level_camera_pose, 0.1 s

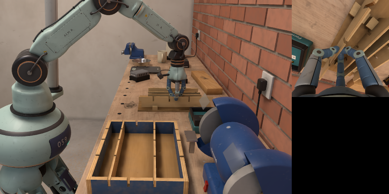R 140 415 1090, 0 100 0, 3 0 100, 0, tips 0 -11 146, 4 4 145, -5 4 144. Base. Camera 480, 0 36 93, 100 0 0
R535604523500600500503500600000t500500500i500500500m500500500 B500500500

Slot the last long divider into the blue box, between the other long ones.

R535598523500600500503500600036t500529480i469479467m530482470
